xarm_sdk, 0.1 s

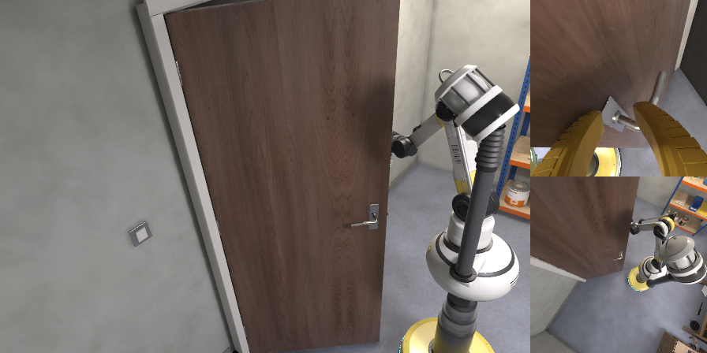R 475 -20 1097, 0 63 -77, 97 -18 -14, 40. Camera -260 1314 2232, 61 -57 -56, -73 -67 -13
arm.set_servo_cartesian([474.6, -19.5, 1097.1, -169.9, -38.1, 73.5])
arm.set_gripper_position(308)

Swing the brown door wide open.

arm.set_servo_cartesian([436.4, 18.5, 1097.1, -170.8, -37.4, 76.1])
arm.set_gripper_position(306)
